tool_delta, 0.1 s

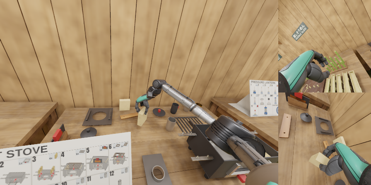R 67 407 513, 17 98 -9, -87 19 45, 24, tips 15 28 124, 23 67 125, 5 67 125, -10 42 56, -22 41 51. L -559 67 -83, -19 88 43, 37 47 -80, 20, tips 15 -30 124, 24 -64 125, 6 -65 125, -10 -41 66, -21 -39 60. Base. Head -26 14. Camera 553, 5 46 89, 99 -11 0

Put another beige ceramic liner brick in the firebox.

R542509464502497484485t504537483i497479492m500480491r500500500l500500500 L500500500500500500501t500500500i500500500m500500500r500500500l500500500 B500500500
